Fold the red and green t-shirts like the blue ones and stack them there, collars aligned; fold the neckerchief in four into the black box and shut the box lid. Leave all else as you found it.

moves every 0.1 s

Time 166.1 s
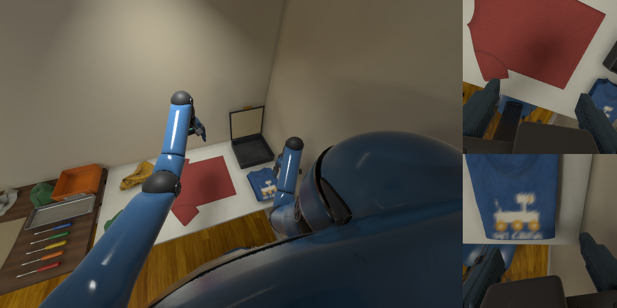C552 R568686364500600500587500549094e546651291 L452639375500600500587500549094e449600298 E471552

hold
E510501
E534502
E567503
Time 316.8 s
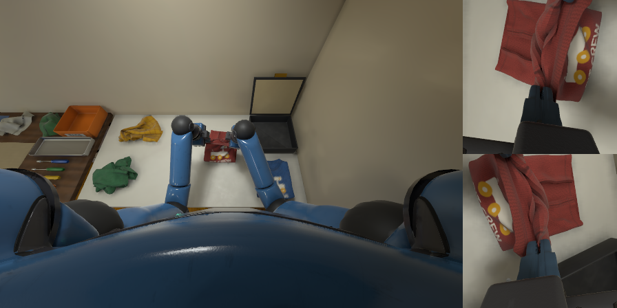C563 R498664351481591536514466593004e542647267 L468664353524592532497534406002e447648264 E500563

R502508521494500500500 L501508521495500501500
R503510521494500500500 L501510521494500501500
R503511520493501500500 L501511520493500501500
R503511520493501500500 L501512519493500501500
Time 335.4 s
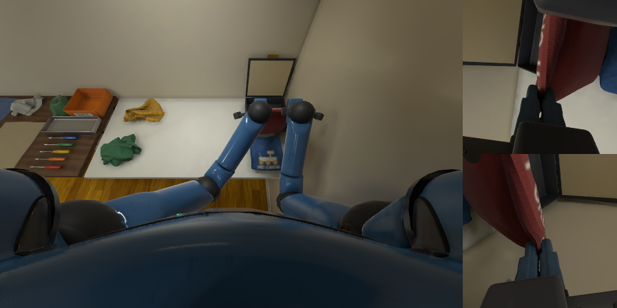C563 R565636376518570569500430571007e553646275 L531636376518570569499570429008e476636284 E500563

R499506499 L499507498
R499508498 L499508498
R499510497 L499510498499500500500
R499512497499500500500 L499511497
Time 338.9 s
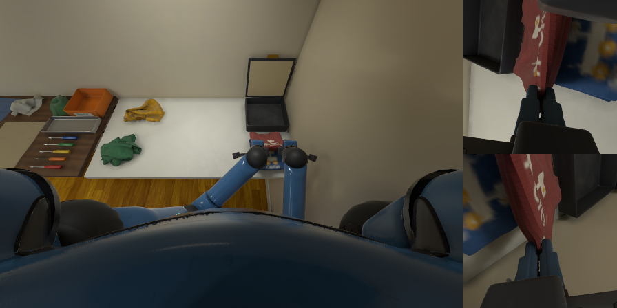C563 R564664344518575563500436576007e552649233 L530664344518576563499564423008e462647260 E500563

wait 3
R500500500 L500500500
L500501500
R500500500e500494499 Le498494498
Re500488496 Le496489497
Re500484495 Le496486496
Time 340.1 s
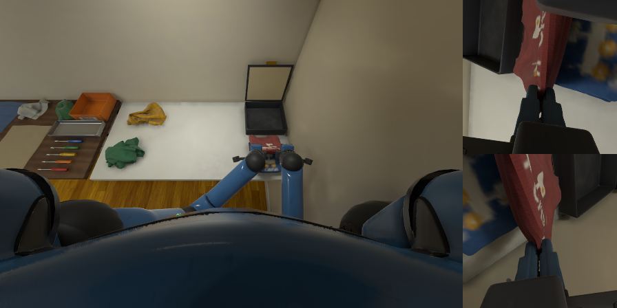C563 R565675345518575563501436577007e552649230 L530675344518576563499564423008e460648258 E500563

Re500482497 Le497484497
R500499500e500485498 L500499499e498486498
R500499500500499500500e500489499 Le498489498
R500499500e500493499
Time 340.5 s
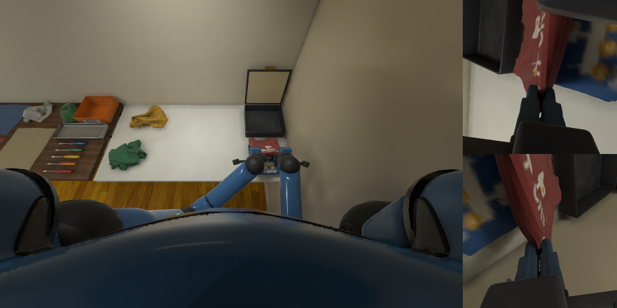C563 R565681345517576563500436577007e552648228 L531681344518576563499564423008e459648258 E500563

R500499500500500500500
hold
hold
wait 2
L500499501 B499500500
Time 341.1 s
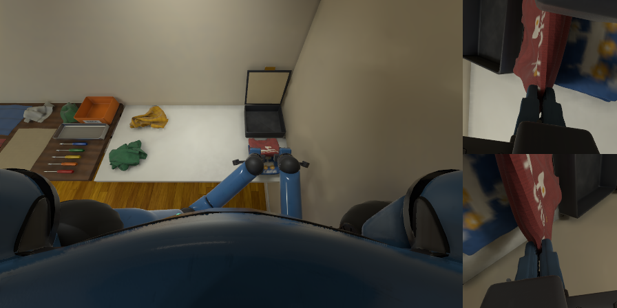C563 R565682344517576563500436577007e552648228 L531682344518576563499564423008e459648257 E500563

R500499502 L500499503 B498500500
R500499505 L499500504 B495500500
R500500507 L499500506 B493500500
R500499508 L500499508 B491500500
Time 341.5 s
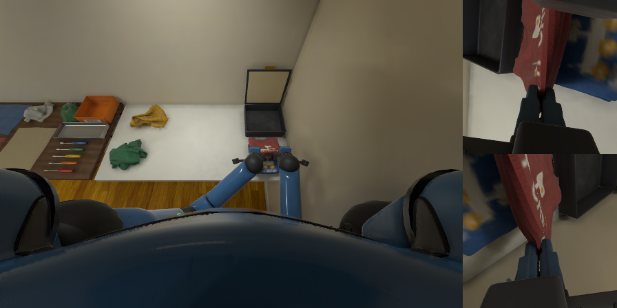C563 R565682346517576563500436577007e552649230 L530682346518576562499564423008e459648258 E500563

R500499510 L501498510 B489500500
R500499512 L500499512 B487500500
R500499513 L500499513 B486500500
R500499514 L500499514 B486500500
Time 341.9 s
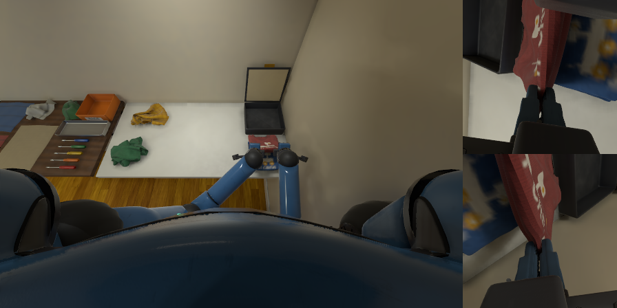C563 R565682352517576563500436577007e552650236 L530682352518576563499564423008e461647261 E500563

R500500514 L500499515 B485500500
R500499515 L500500515 B485500500
R500500514 L500499514 B485500500
R500499513 L499499513 B486500500
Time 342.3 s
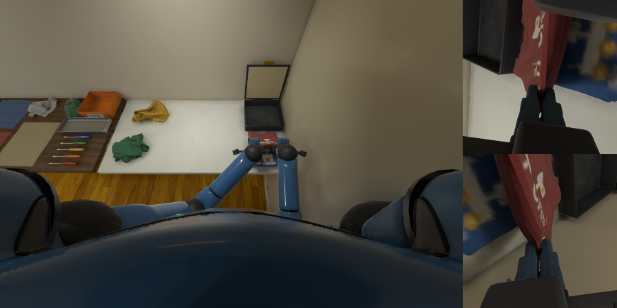C563 R565682358517576563500436577007e552650242 L531682357518576563499564423008e464646264 E500563

R500499512 L500500512 B488500500
R500500510 L500499510 B489500500
R500500509 L500500509 B491500500
R500500507 L500500507 B493500501
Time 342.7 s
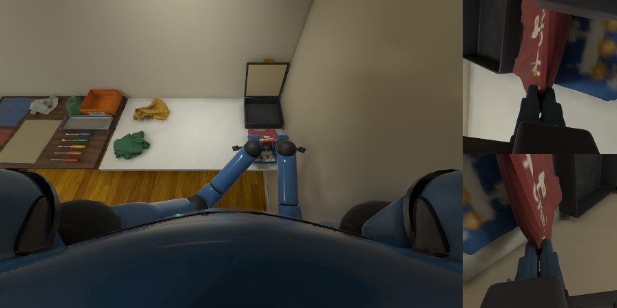C563 R565682363517576563500436577007e552650247 L530682363518576563499564423008e465645268 E500563

R500500504 L500499505 B495500501
R500500503
hold
hold
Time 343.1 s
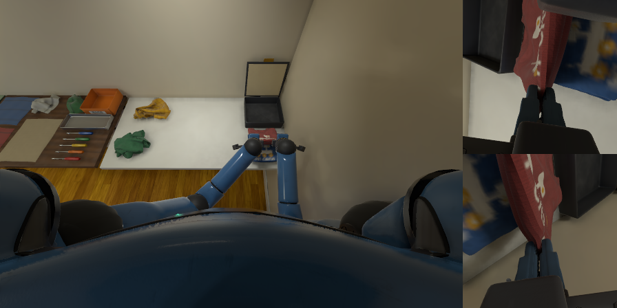C563 R565682365517576563500436577007e552650249 L530682364518576563499564423008e466645269 E500563

hold
hold
hold
R500502497 L500502497
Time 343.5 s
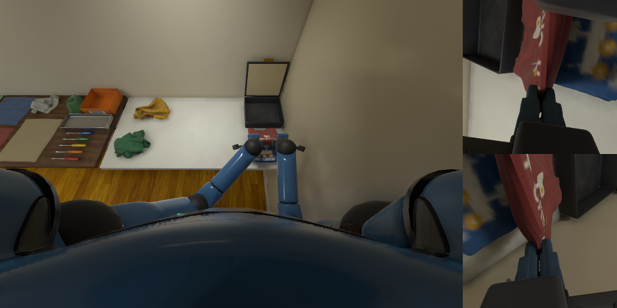C563 R565682364517576563500436577007e552650248 L530682364518576563499564423008e466645269 E500563

R501506495 L501506495
R502510493501500500500 L502510493501500500500
R502513490 L503513491
R502515487501500500500 L503515489502500500500
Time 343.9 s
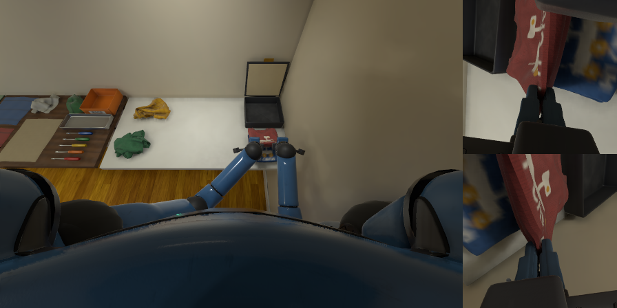C563 R565686361517575564500435576007e552650244 L531686361518575563499564423008e465645267 E500563

R502516487502500500500 L502516488
R502516488502500500500 L502516488501500500500
R502514490502500500500 L502514490502500499500
R501512491502500500500 L501513491502500500500
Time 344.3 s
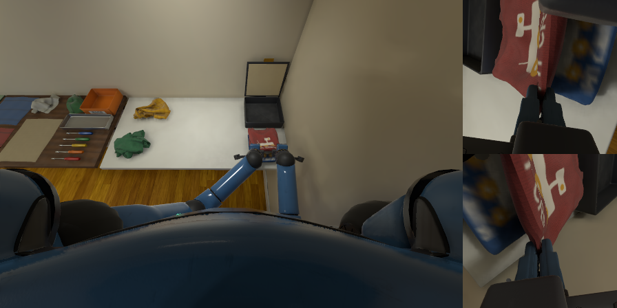C563 R566693357517573566500433574007e552650238 L532693356518574565499566425008e463646264 E500563

R501512492502500500500 L500512492502500500500
R501511493502500500500 L501511493502500500500
R500511493503500500500 L501511493503500500500
R500511492503500499500 L500510493503500500500
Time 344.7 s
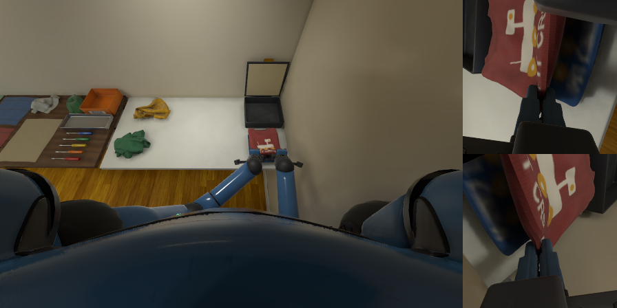C563 R566698353517571568500431572007e552649234 L533698353518571568499569428008e462647261 E500563

R500510492503500499500 L500511492503500500500
R500509493503500500500 L501510493503501499500
R500509495503500500500 L500509494503500500500
R500508496503500500500 L499507495502500500500
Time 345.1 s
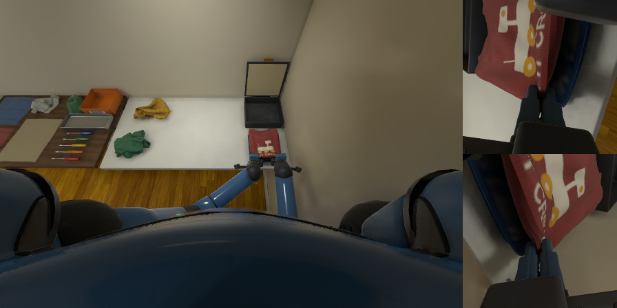C563 R567703350518568571500428569007e551649230 L533703350518568571499572431008e461648259 E500563

R500507496 L500506496502500500500
R501505496502500500500 L500504497502500500500
L500503498
R500501499
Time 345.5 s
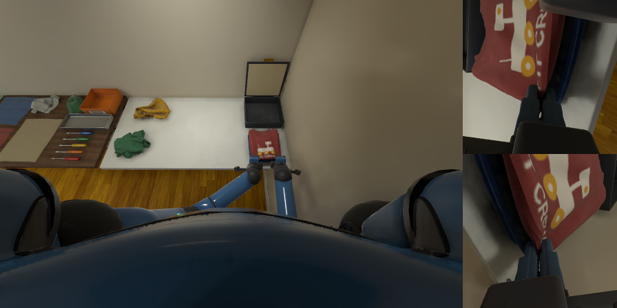C563 R567705349517566573500426567007e551648228 L533705349518567572499574433008e461648258 E500563

hold
hold
R500500500500500500503 L500500501500500500505
R500499501500500500512 L500499501500500500511
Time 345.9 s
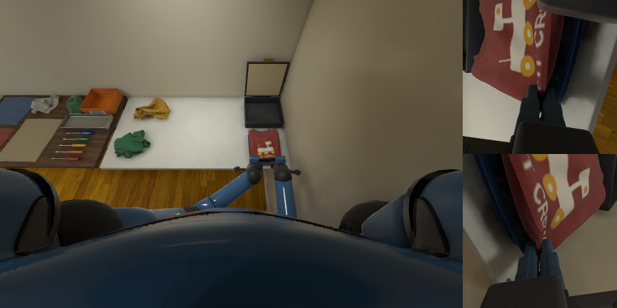C563 R567705349517566573500425567007e551648228 L533705349518566573499574433010e461648259 E500563

R500499502 L500498502
R500498503499500500521 L500497503500500500511
R500497503 L500497503
R500496502 L500496501
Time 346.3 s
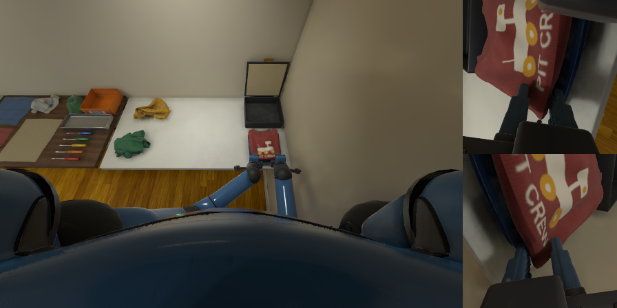C563 R567704350517566573500426567028e551649229 L533704350518567572499574433028e461648259 E500563

R500494498 L500495498
R500492494 L500493494
R500490490 L500490490
R500488488501500500503 L500488488500500500503
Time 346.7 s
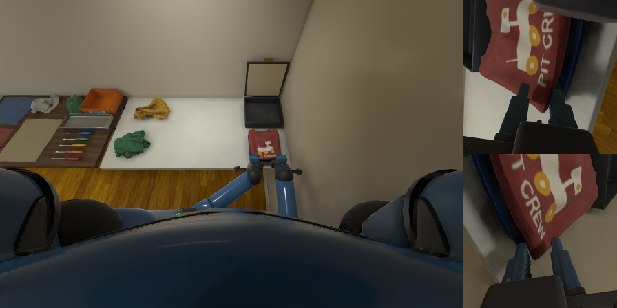C563 R567700347517566573500426567028e551648227 L533700347518567572499574432028e459648257 E500563

R500488487 L500487488
R499488488500500500504 L499488488500500500504
R497488489 L498488489
R494488491 L495488491500500500503
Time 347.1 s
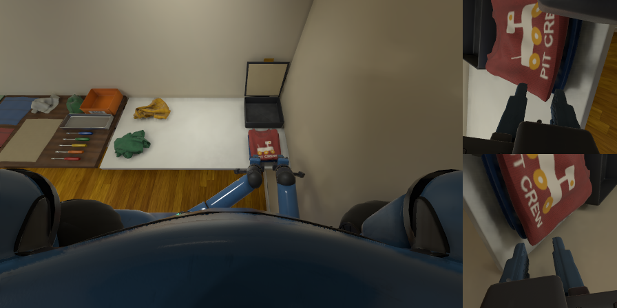C563 R566695342517566573500426567032e551647221 L532695342518567572499574432033e456649254 E500563

R490488492 L491488492
R488488492500500500503 L488487492
R487489492 L486489492
R487490492 L485490493500499500503
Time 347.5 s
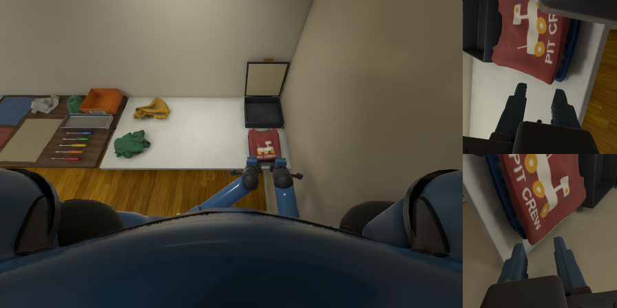C563 R561690338517566573500426567035e553645216 L527690338518567572499574432036e451650251 E500563

R488491492500501501500 L484492492500498499500
R490493491500502502500 L484493492500498498500
R491493491500504504500 L483493492499496497500
R491494491499505506503 L481493491498493496500
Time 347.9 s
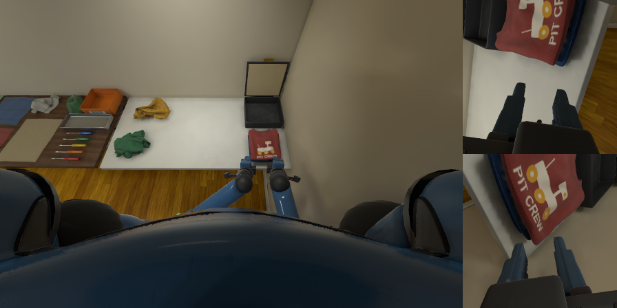C563 R556687334518567572507426567035e557644213 L519686335517567572505573432036e445650246 E500563

R491494490499507507500 L478494490497491495500
R491494490499509508500 L477494491497490494503
R491493490499510510500 L476494491497488492500
R491494490499511511500 L475494490497487492500
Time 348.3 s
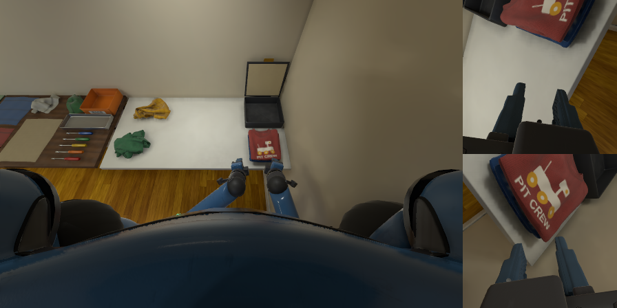C563 R552684330518571568526429566038e560643212 L509684330512569572525568431038e438650241 E500563

R493496492499510509500 L479495492497489493500
R495497494499507507500 L484497494497491494500
R496497495499506507500 L486498495497492495500
R496497495499507507500 L487497495498492495500
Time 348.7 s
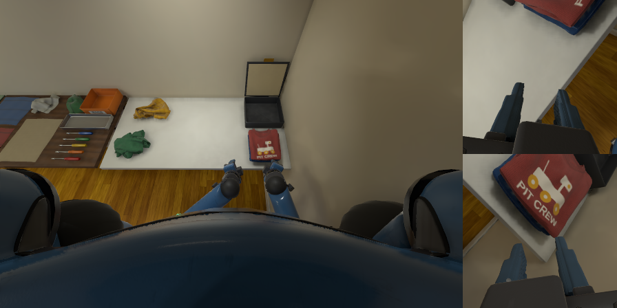C563 R550682327518574565542434563038e562643212 L501682327509571570540562432039e434649238 E500563

R495497495499507507500 L487497495498491495500
R495497494499507507500 L486497495497491495500
R496498494500507507500 L486497495497492494500
R496498495500508507500 L486497495498491494500
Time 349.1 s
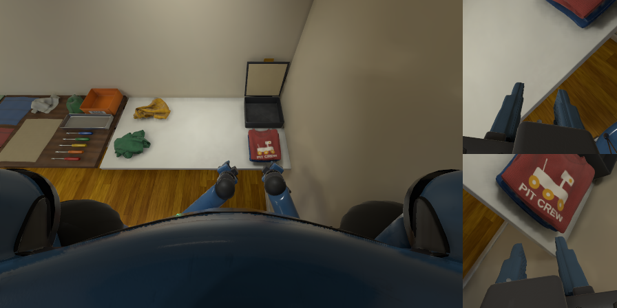C563 R548681324517576563555440558038e564643212 L495681325506573568554555436039e431649235 E500563

R496497495499508507500 L486497495498491494500
R496497495499507507503 L486498495497491494500
R496498495499507507500 L486498495497491495500
R496497495499508508500 L486497495497491495500
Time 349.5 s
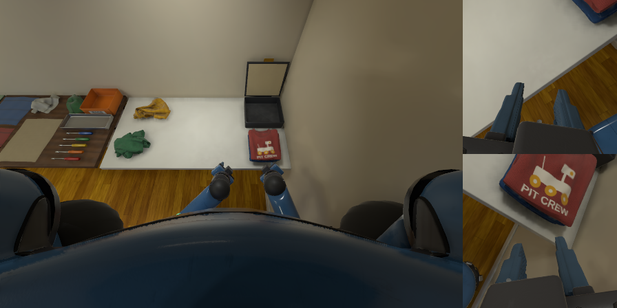C563 R546680322515579560568448551038e565643213 L489680323503575566567547443039e428648232 E500563

R496497495499508508500 L486497495497491494500
R496498495499508507500 L487498495498491494500
R497498495499508507500 L487498495498491494500
R496497495499508508500 L486498495497491494500
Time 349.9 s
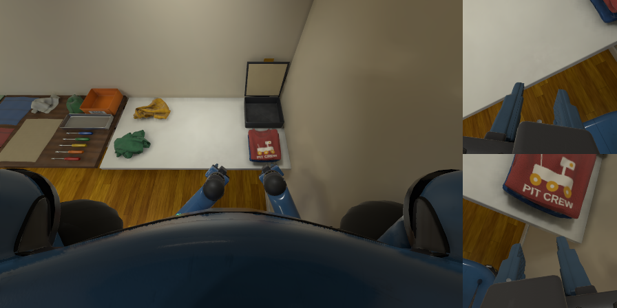C563 R544679320513581557580457542041e565643213 L483679320502578563579538451039e426647228 E500563

R496498495499507507500 L487498496497491494500
R497498496499507507500 L488497496498491495503
R497498496499507507500 L488498496497491495500
R497498495500507507500 L487498496497491494500
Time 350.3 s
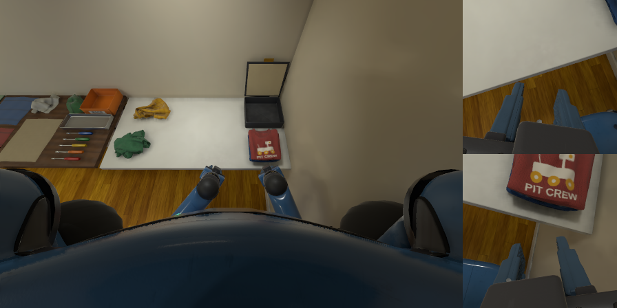C563 R543678318511583555588467534041e565643213 L477678319500580559588529461039e426646225 E500563

R497498495500507507500 L488498496498492495500
R497498496499507507500 L489498496498492495500
R497498497499507507500 L488498496498492495500
R497498496499507507503 L488498496497492495500
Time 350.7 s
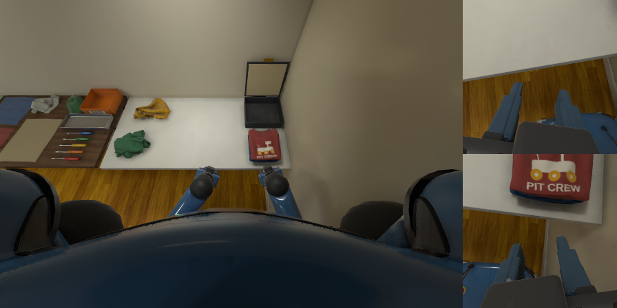C563 R541677316507585553594477524041e566643212 L472677317499582557594520472042e425645221 E500563

R496498495499509508500 L486498495497490493500
R496498494499511510500 L483498494496487492500
R496498494499510510500 L483497494496487492500
R497498495499509509500 L485497495497489493503
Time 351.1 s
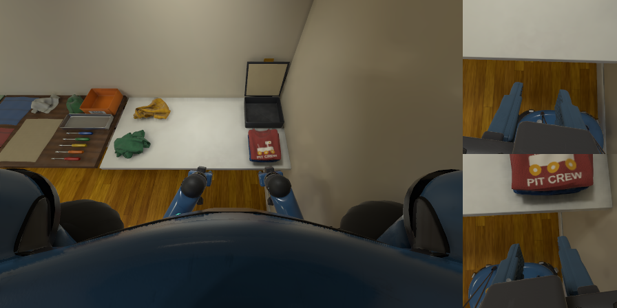C563 R540677314503586551599491509044e566642211 L465676314500585552599507489042e427643216 E500563

R497498496499508508500 L488498496498491494500
R498498497500507506500 L490499497498493495500
R498499497500504504500 L493499498498495497500
R499500498499502503500 L496499499499497498500
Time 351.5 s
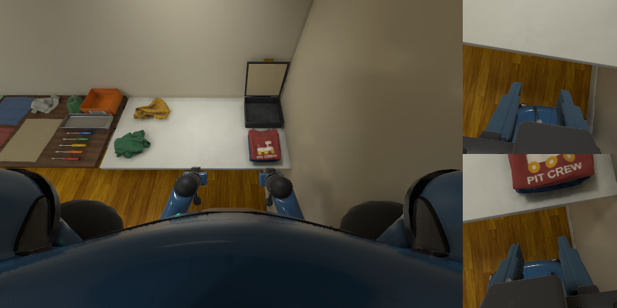C563 R539676312500587550600500501044e566641210 L461676313500587549600500498045e430643213 E500563

hold
hold
L500500500
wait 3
B501502500
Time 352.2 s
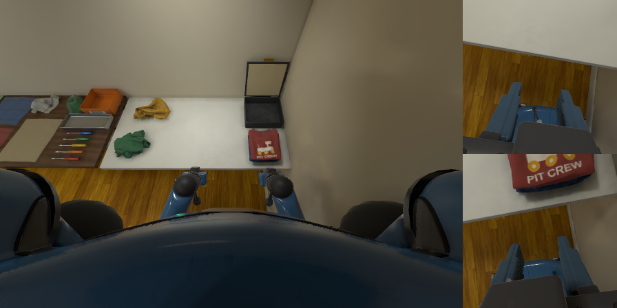C563 R539676312500587549600500500044e565642210 L461676313501587550600500499045e430643212 E500563

B505509500
B510519500
B515529500
B520538500
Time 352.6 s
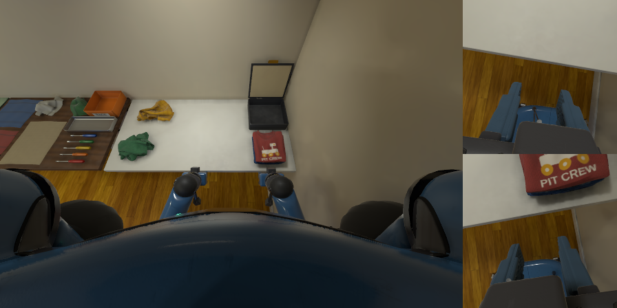C563 R538676313499587550600501500044e566642209 L460675313500587550600501499045e431643212 E500563

B524545500
B526551500
B528555500
B530556500
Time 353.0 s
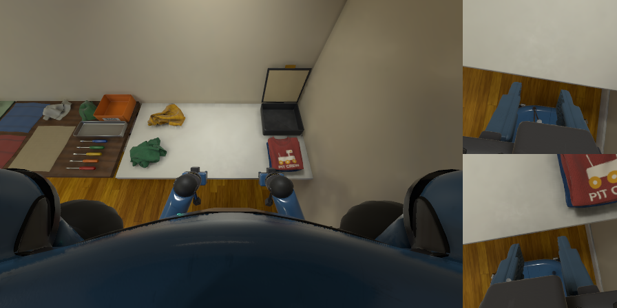C563 R539676312500587549600500500044e565642209 L461676313501587550600500499045e430642212 E500563

B530557500
B529556500
B528554500
B525548500
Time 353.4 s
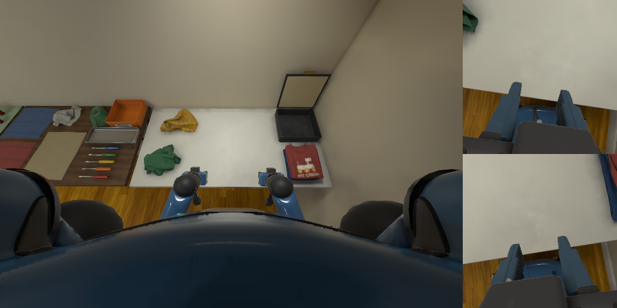C563 R539676312500587549600500500044e569642208 L461676313501587549600500499045e434642210 E500563

B522542500
B518534500
B513526500
B508516500
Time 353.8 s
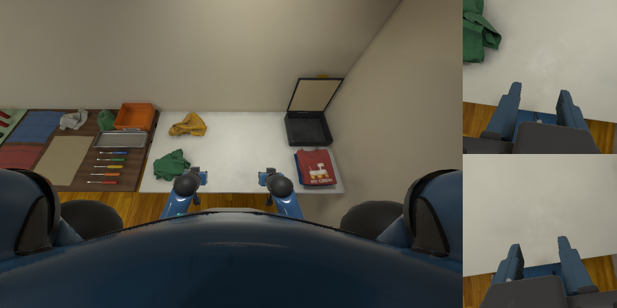C563 R539676312500587549600500500044e567642209 L461676313501587549600500499045e432642211 E500563

hold
hold
hold
hold
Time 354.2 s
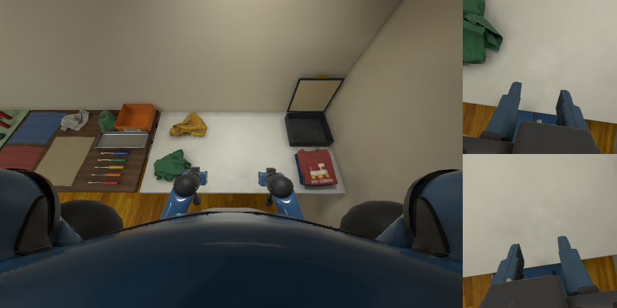C563 R539676313499587550600500500044e564642210 L461676313500587550600500499045e429643213 E500563

hold
hold
hold
hold
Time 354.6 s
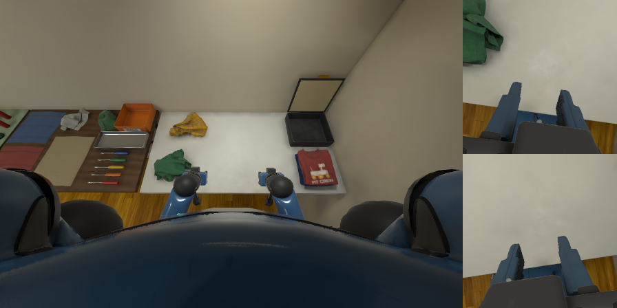C563 R539676312500587549600500500044e566642209 L461676313501587549600500499045e431642212 E500563

hold
L499500501500499500500
L496501504500497500500
L491502508499494500500
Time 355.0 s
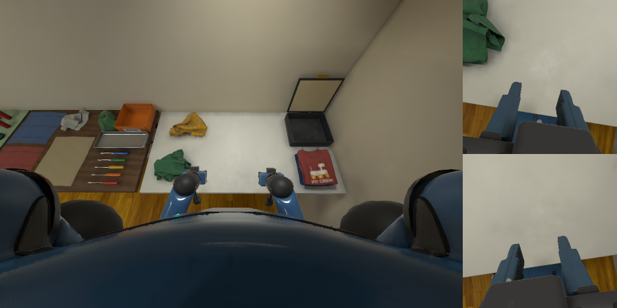C563 R539676312500587549600500500044e565642210 L460676314499587549600500502045e431643213 E500563

L488503511499491500500
L485504514499489500500
L483504516498488500500
L481504517498486499500
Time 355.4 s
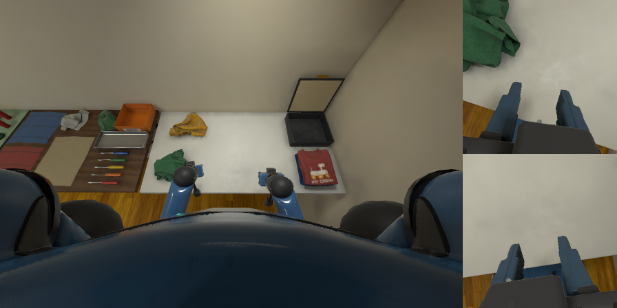C563 R539676312500587549600500500044e565642210 L453678321491588546598500519045e436645218 E500563

L480505519498484499500
L478506519498484500500
L478506520498483500500
L479506519498483500500
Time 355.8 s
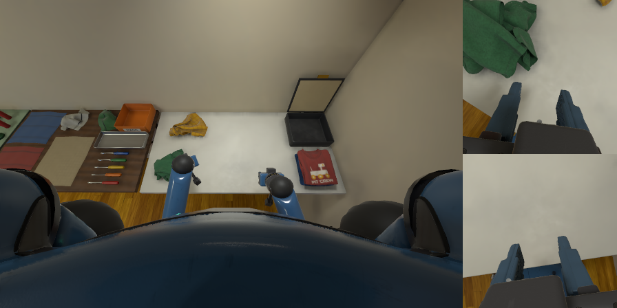C563 R539676312500587549600500500044e565642210 L443681329481590540590500544045e441648228 E500563

L480506518498484500500
L481507517498484499500
L483507515498485499500
L485506512499487500500
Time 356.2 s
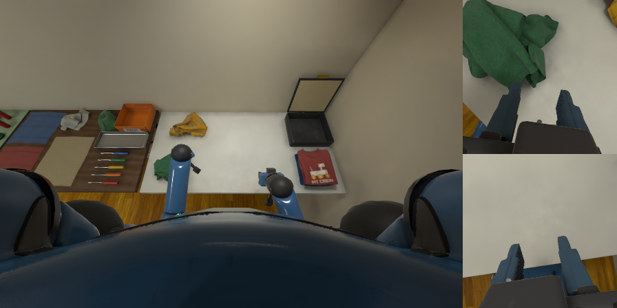C563 R539676312500587549600500500044e565642210 L435684336474591532577500563045e444650239 E500563

L488506509499488500500
L490507507499488499500
L492507506499489499500
L493508505499490499500
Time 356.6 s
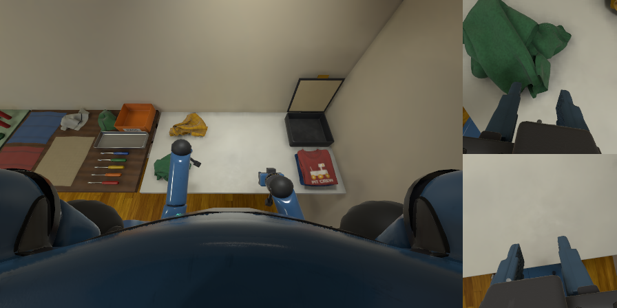C563 R539676312500587549600500500044e565642210 L431687340470592525565500576045e445650246 E500563

L493509505499490499500
L493510505498490498500
L494510505499490498500
L494510504499491499500
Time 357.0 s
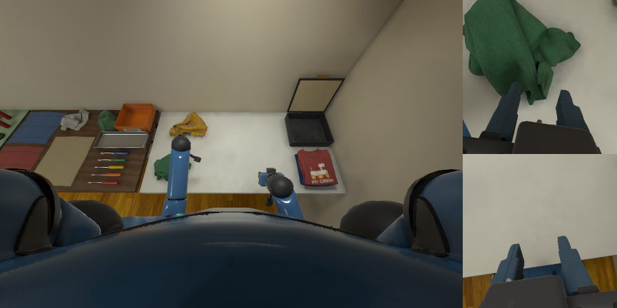C563 R539676312500587549600500500044e565642209 L428692342469593519553500585045e445650251 E500563

L495509503499492499500
L496508502499493499500
L497507502500494499500
L497505502500495499500
